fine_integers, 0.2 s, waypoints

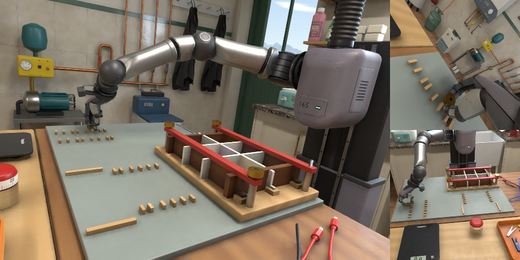R 613 -411 28, -1 0 -100, 17 -99 0, 20, tips 13 23 104, 20 56 105, 5 55 104, -8 34 54. Base. Camera 796 428 261, -54 -80 -25, -84 53 12
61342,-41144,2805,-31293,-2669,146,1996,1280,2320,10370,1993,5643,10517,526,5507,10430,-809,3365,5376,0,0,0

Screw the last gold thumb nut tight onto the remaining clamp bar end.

61316,-41188,3675,-31292,-2666,146,374,1466,4127,9781,1884,4662,10247,521,4744,10170,-830,3359,5186,2,2,0
